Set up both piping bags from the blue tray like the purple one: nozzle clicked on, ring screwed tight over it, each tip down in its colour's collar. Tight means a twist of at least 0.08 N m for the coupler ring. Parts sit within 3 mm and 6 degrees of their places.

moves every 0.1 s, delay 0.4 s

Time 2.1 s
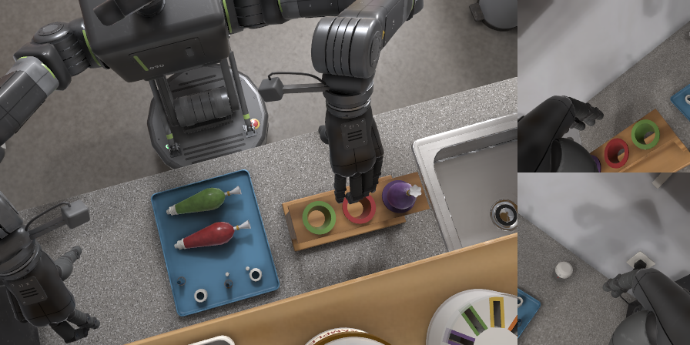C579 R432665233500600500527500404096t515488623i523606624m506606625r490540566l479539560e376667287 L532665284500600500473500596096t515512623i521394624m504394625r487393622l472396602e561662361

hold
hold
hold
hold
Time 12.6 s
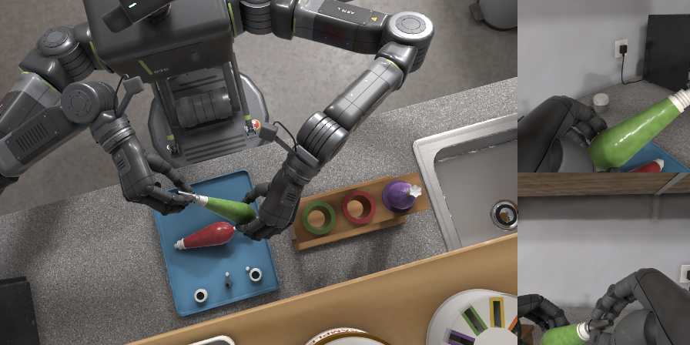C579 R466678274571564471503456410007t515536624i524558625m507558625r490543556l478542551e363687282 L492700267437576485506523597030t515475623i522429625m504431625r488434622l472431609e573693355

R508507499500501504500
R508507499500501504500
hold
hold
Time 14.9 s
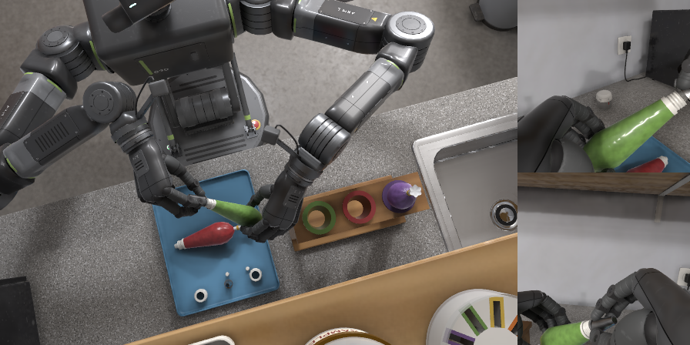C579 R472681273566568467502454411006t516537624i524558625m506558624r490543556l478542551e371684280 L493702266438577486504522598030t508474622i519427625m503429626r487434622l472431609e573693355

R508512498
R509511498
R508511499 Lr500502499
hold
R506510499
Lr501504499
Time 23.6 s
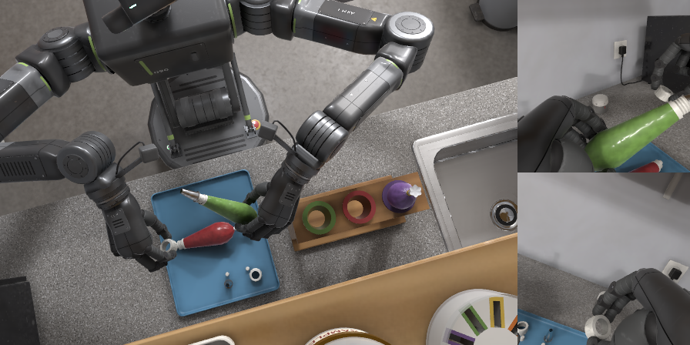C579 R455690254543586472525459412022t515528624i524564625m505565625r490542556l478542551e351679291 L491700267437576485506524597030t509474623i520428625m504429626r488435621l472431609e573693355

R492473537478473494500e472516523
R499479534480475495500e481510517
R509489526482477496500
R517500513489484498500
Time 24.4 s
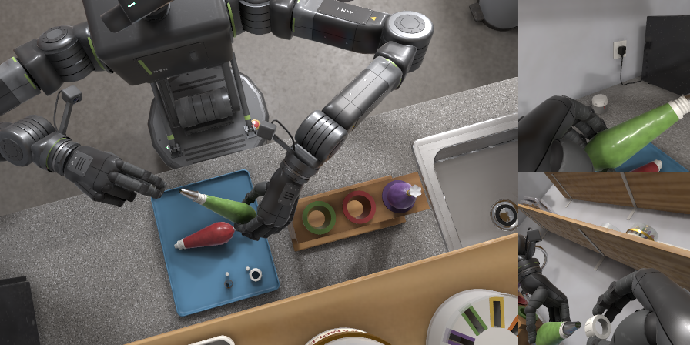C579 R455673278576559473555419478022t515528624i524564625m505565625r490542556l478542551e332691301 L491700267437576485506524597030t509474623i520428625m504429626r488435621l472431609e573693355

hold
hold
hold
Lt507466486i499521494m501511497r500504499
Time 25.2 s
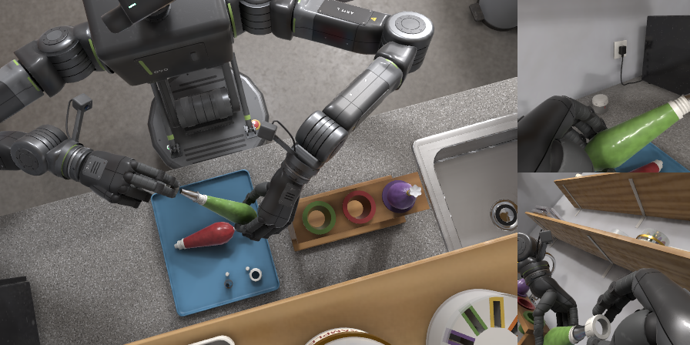C579 R459675277577558474555419480022t515528624i524564625m505565625r490542556l478542551e334691299 L491700267437576485506524597030t509474623i520428625m504429626r488435621l472431609e573693355

hold
Lr500505499
R501499501
R506502499501499500500
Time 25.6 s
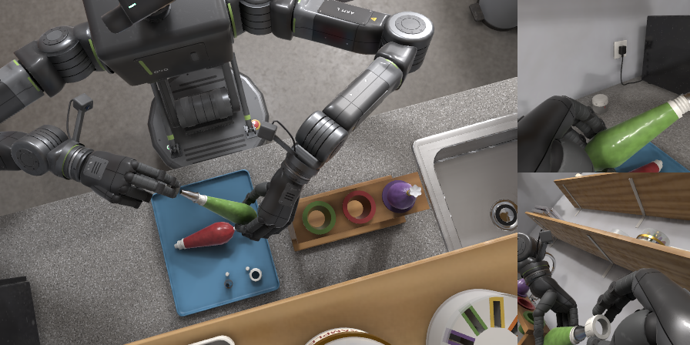C579 R459675277577558474555419480022t515528624i524564625m505565625r490542556l478542551e334691299 L491700267437576485506524597030t509474623i520428625m505429626r488435621l472431609e573693355

R512506497502498500500 Lr501501499
R517511495
R518512495
R515510496 Lt506466486r500504499
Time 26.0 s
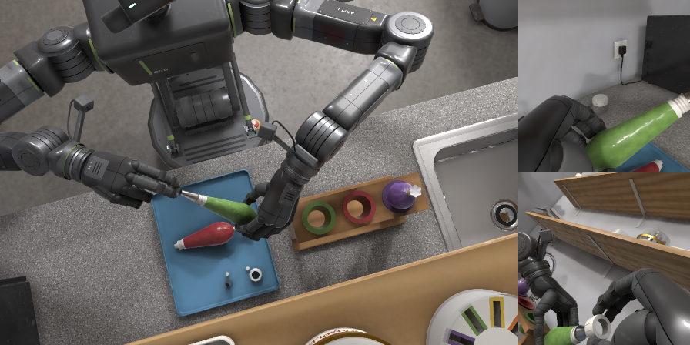C579 R459675277577558474555419480022t515528624i524564625m505565625r490542556l478542551e335692299 L491700267437576485506524597030t510474623i520428625m505429626r488436621l472431609e573693355

R511507498
R507505499
R505504499
R503504499
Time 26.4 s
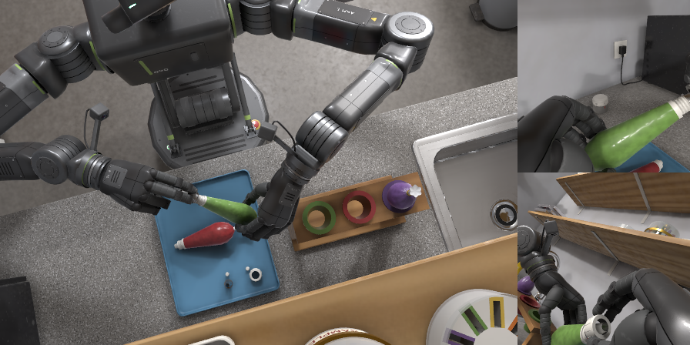C579 R467680274577559476555419480022t515528624i524564625m505565625r490542556l478542551e341694292 L491700267437576485506523597030t509474623i520427625m505429626r488435621l472431609e573693355

R502503499t500513497i499492498m501494498r500501500
hold
hold
R498499501
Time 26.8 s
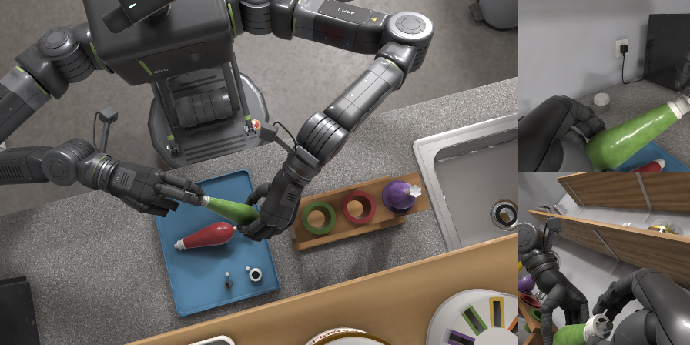C579 R469681274577559476555419480021t515528624i524564625m505565625r490542556l478542551e343695291 L492700267437577485505523597030t508473622i519427625m504429626r488435621l472431609e573693355

R495497503
R493495503
R492494503
R494495503t501509498i498495499m500496499
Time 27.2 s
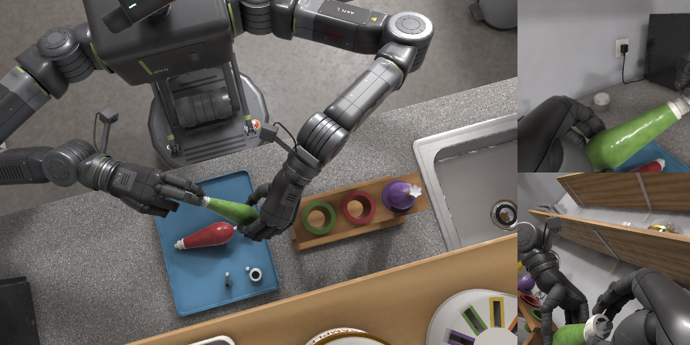C579 R469681274577559476555419480021t515528624i524564625m506565625r490543556l478542551e343695291 L492700267437577485505523597030t508473623i519427625m504429626r488435621l472431609e573693355

hold
hold
Ri499494498
hold
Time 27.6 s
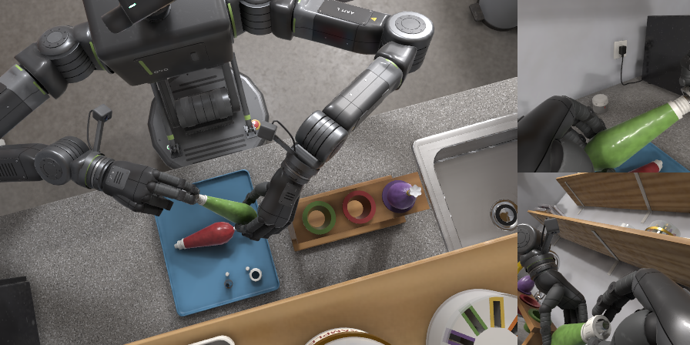C579 R466680275577559476555419480022t514527624i524563626m507565625r490543556l478542551e340694293 L491700267437576485506524597030t509474623i520428625m504429626r488435621l472431609e573693355

hold
hold
Rt502510497m500495498
R499498501
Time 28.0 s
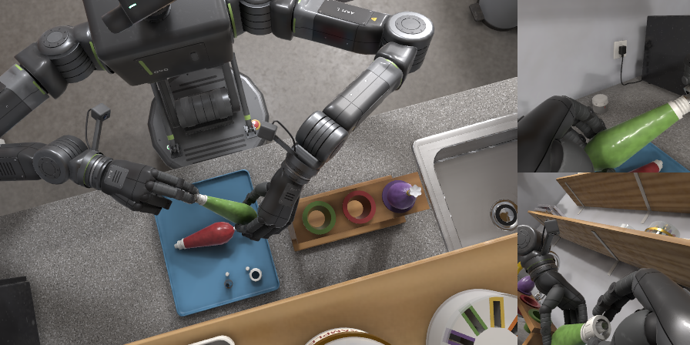C579 R466680275577559476555419480022t514527624i523563626m507565626r490543556l478542551e340694293 L491700267437576485506524597030t509474623i520428625m504429626r488435621l472431609e573693355

hold
hold
hold
R497497503
R494495504
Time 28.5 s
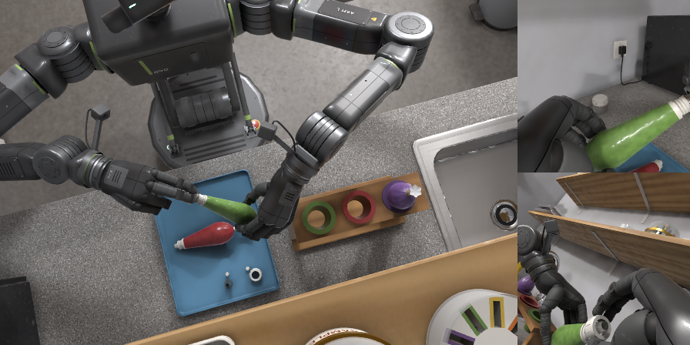C579 R466680275577559476555419480022t514527624i523563625m507565625r490543556l478542551e340693293 L491700267437576485506523597030t509474623i520428625m504429626r488435621l472431609e573693355

hold
R498497502t502511498
hold
hold
hold
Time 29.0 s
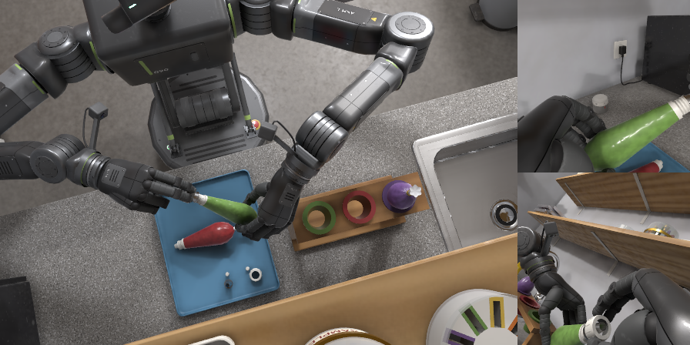C579 R465679275577559476555419480022t514527624i523563625m507565625r490543556l478542551e339693294 L491700267437576485506523597030t509474623i520428625m504429626r488435621l472431609e573693355

R500499502499501500500i499494498
Rt502512497
R504503500m500495498
R508505498i499493498
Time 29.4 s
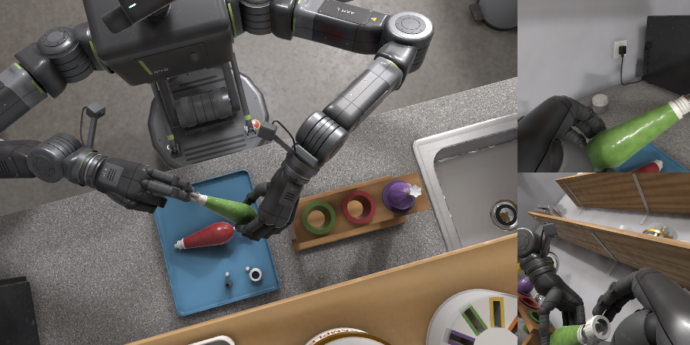C579 R464678275577559476555419480022t515527624i523563625m507565625r490543556l478542551e339693294 L491700267437576485506523597030t509474623i520428625m504429626r488435621l472431609e573693355

R510507497
R509506498
R507504499
R505503500
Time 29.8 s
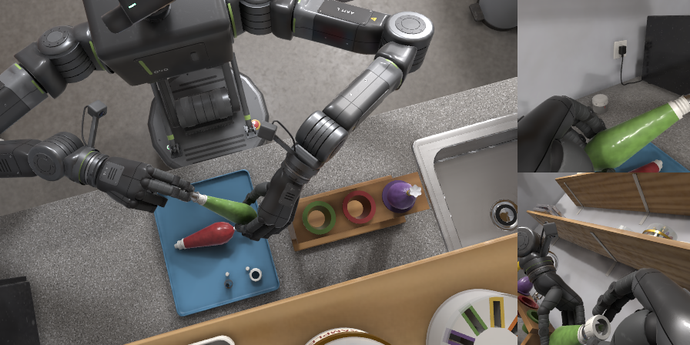C579 R465679275577559475555419480022t515527624i524563625m507565625r490543556l478542551e339693294 L491700267437576485506524597030t509474623i520428625m504429626r488435621l472431609e573693355

hold
Rt502514497m500494499
hold
Ri498492498
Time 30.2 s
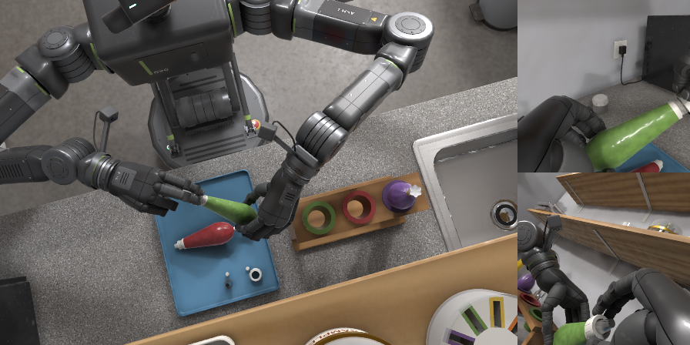C579 R469682274577559475555419480022t515527624i524563625m507565625r490543556l478542551e343695290 L491700267437576485506523597030t509474623i520428625m504429626r488435621l472431609e573693355

hold
R500501500503502499500
R499500501509507497500
R500500501520515494500e511508490
R500500501533525489500
R501499501542532485500e533492480
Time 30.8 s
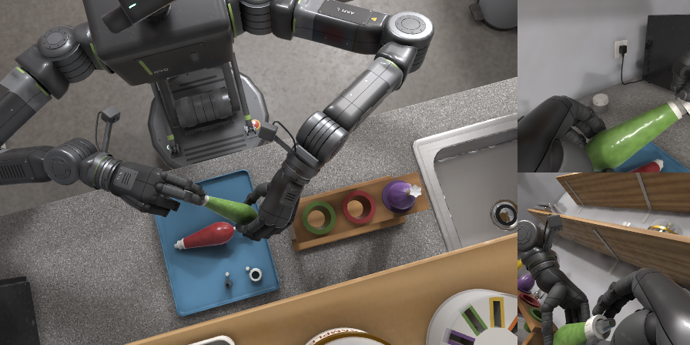C579 R469682274577558475555419479022t515527625i523563625m507565626r490543556l478542551e343696290 L491700267437576485506523597030t509473623i520428625m504429626r488435621l472431609e573693355

R501499501545535483500
R501499501545536484500
R500501501545535485500
R500501502545535485500e549470491 Le501500500
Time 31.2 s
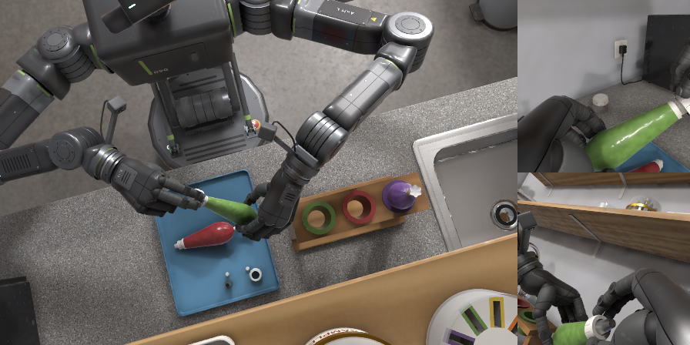C579 R469682274577559476542425449022t515527625i523563625m507564626r490543556l478542551e348698287 L491700267437576485506523597030t509474623i520428625m504429626r488435621l472431609e573693355

R500501502546535485500e538461502
R500500502546535485500e523450514
R500500502545535485500e511449521
R499499502546535484500e509461518 Lt509466486m500512496r501505499
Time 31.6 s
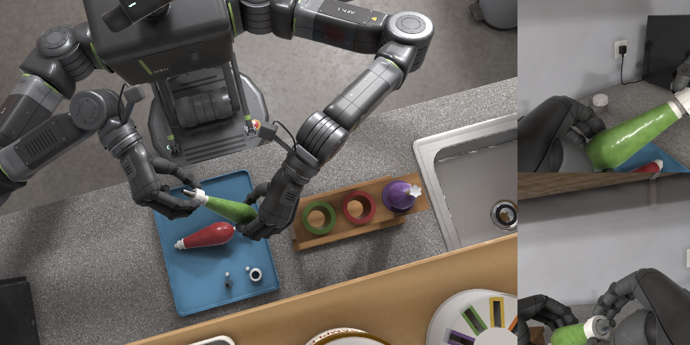C579 R469682274578558475485479403022t515527625i523563625m507564626r490543556l478542551e371686279 L491700267437576485506523597030t509473623i520428625m504429626r488435621l472431609e573692355

R499500501546535484500e509476512
R500499500546535484500e510487506
R500500500546535484500 Lr501503499
R500500501546534483500
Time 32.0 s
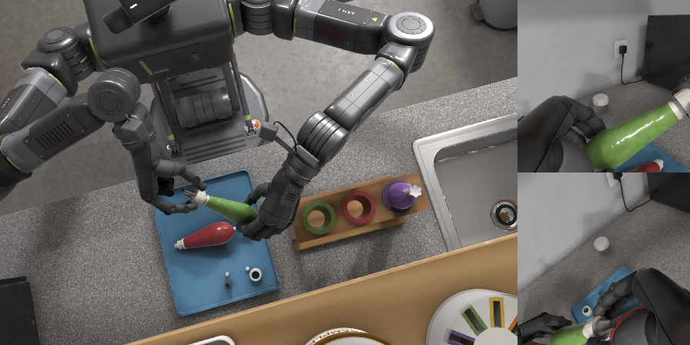C579 R469682274577558475444544430022t515527625i523563625m507564626r490543556l478542551e377668286 L492700267437576485506523597030t508473623i520428625m504429626r488435621l472431609e573693355

R500500501546534483500
R499499501546534483500
R499499501546535483500
R500499501546535483500
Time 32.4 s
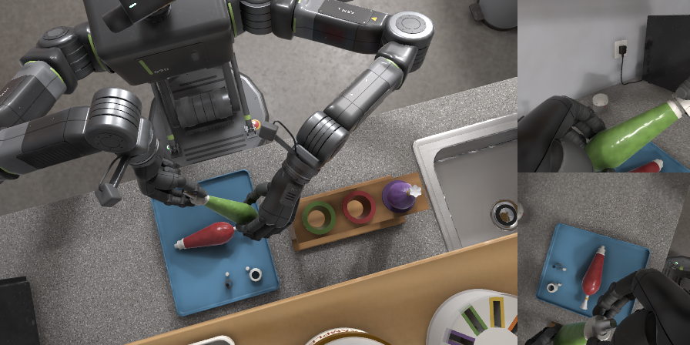C579 R469682274577559474438578493022t515527625i523563625m507564626r490543556l478542551e380666287 L492700267437576485506523597030t509474623i520428625m504429626r488435621l472431609e573693355

R500500501545534484500e474526495
R499500500545534483500
R499500500545535483500
R499500500546535483500
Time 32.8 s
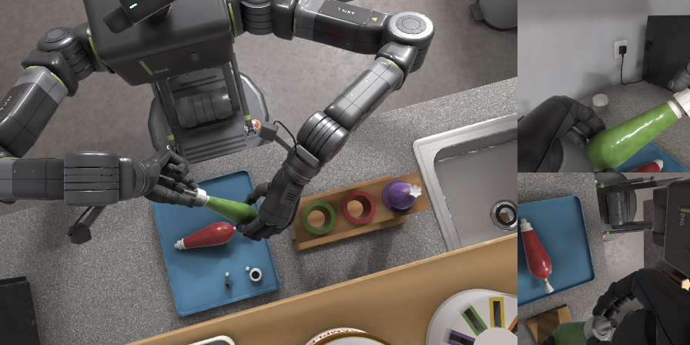C579 R469682274577559474476563574022t515527625i523563625m507564626r490543556l478542551e376676282 L491700267437576485506523597030t509474623i520428625m504429626r488435621l472431609e573693355

R500500501546534483500
R500500501546535483500
R500500501545535483500
R500500501542532484500i499493498
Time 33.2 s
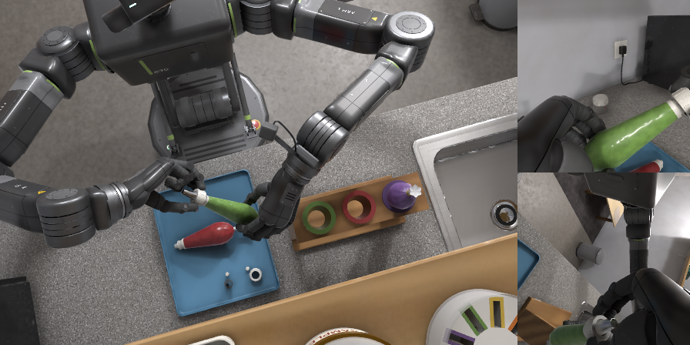C579 R469682274577559474528505596022t515527625i523563625m507564626r490543556l478542551e362687282 L491700267437576485506523597030t509474623i520428625m504429626r488435621l472431609e573692355

R500500501535526487500
R501500501530523489500
R502500502528522490500
R501500502528521489500e499442533
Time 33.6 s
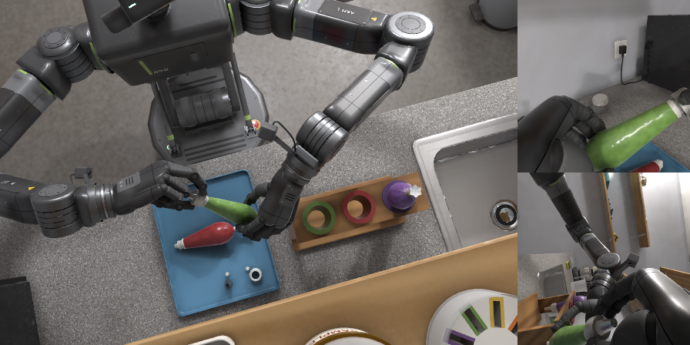C579 R469682274577559475562444555022t515527625i523563625m507564626r490543556l478542551e347691289 L491700267437576486506523597030t509474623i520428625m504429626r488435621l472431609e573692355

R500499501528522489500e507444533
R499500499530524490500 Lt508466486r501505499
R500500499535528489500
R500500500538530487500
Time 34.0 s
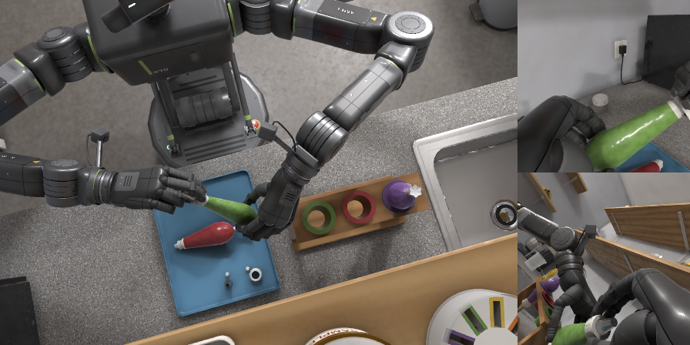C579 R470682274577559476562421505022t515527625i523563625m507564626r490543556l478542551e342674300 L491700267437576486506523597030t509474623i520428625m504429626r488435621l472431609e573692355

R499501500526522491500e524463525 Lr501503499
R499502500511510497500
hold
hold
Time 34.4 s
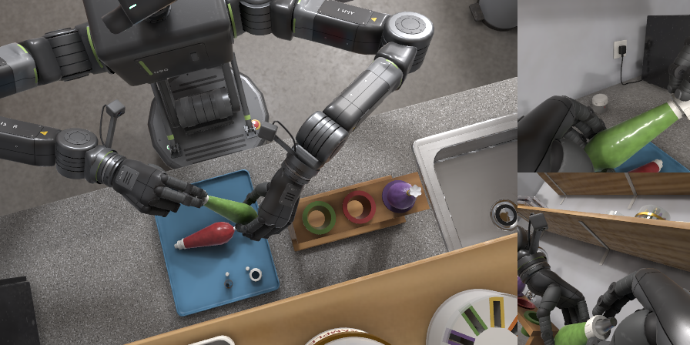C579 R470682274578558476541424450022t515527625i523563625m507564626r490543556l478542551e349653313 L491700267437576486506523597030t509474623i520428625m504429626r489435621l472431609e573693355

R499500500
Rt501507499i500497499m500497499
R500500501501500500500t499500500i500499500m500499500
R500500501t500499500i500501500m500501500e499503496
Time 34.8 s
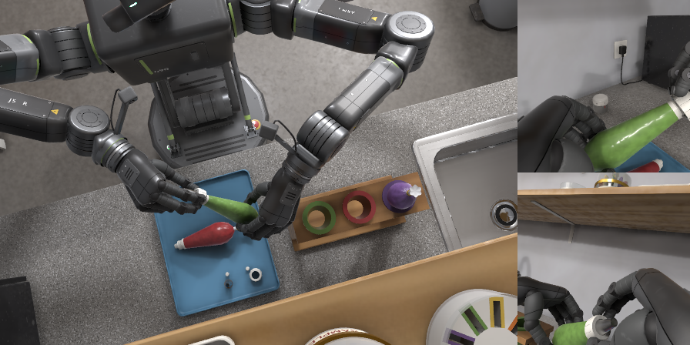C579 R470682274577558475530432433022t515527625i523563625m507564626r490543556l478542551e352648317 L491700267437576485506523597030t509474623i520428625m504429626r489435621l472431609e573693355

Rt500499500i500502500m500502500
Rt501499500i500503500m500503500
Rt500498500i500503500m500503500e499503496
R500499502490493503500t500493500i500509500m500508500r500498503l500499503e488520483
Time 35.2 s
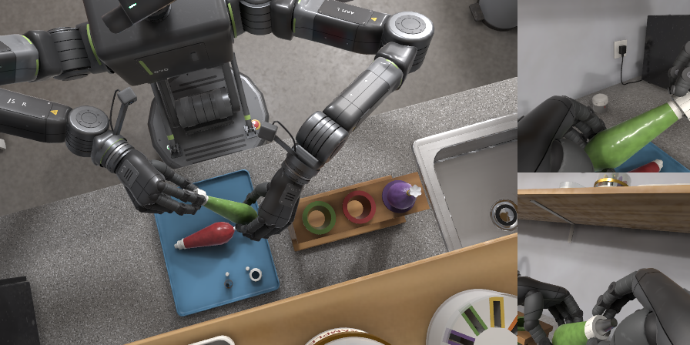C579 R470682274577558475530432433023t515526625i524563625m507565626r490543556l478542551e352648317 L491700267437576486506523597030t509474623i520428625m504429626r489435621l472431609e573693355

R500499502474480509500t500495500r500497504e474547467 Lr500504499
R499499500462471513500i500505500m500504500r500498506l501498506e470561463
R497498499457467514500r500500504l500499503
R498499501456466515500r500500503l500500503
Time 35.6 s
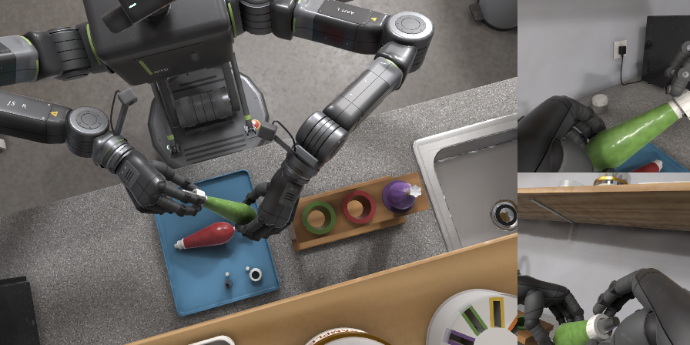C579 R470682274577559475530433432028t515524625i524566626m507568626r490543556l478542551e352649315 L491700267437576485506524597030t509474623i520428625m504429626r489435621l472431609e572692355

R498500501457467515500r500500502l500500502
R498500500457468515500t500501500r500500502e513539470 Lr500502499
R498499499456467515500r500500502
R500498502456466515500r500500502l500500501
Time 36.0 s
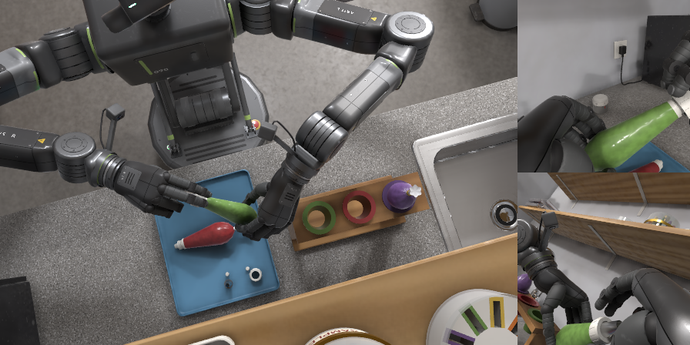C579 R470682274577559476556419484040t515519625i524574626m507574626r490540562l478540556e343670302 L491700267437576485506523597030t510474623i520428625m504429626r489436621l472431609e573692355

R500499502458466515500 Lr501504499
R500499502458466515500
R500499502457467516500l501499501
R500499502457467516500
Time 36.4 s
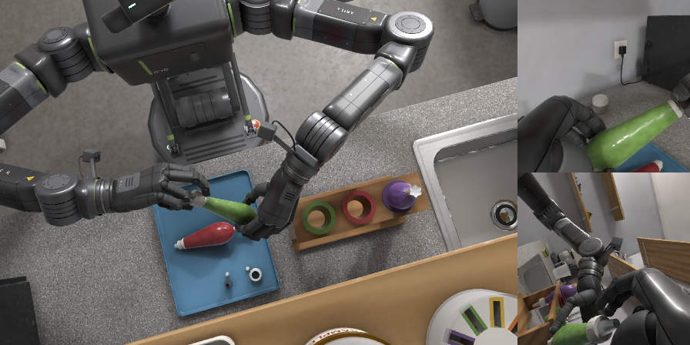C579 R470682273577559474559451564039t515520625i524574626m507574626r490540565l478540558e350685288 L491700267437576485506524597030t510474623i520428625m504429626r488435621l472431609e573692355

R499499502457467516500
R499499501457467516500
R499499501457468516500e527472507
R499499502457468516500
